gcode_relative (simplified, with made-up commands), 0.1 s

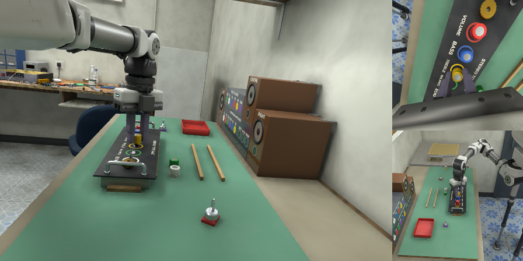R 615 -22 71, -1 0 -100, 89 45 -1, 24. Base. Camera 579 -616 272, 29 92 -27, 95 -27 12

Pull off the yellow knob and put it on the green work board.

G91 G1 X-0.5 Y-0.2 Z0.9 A0.0 B0.0 C0.0 S0.0
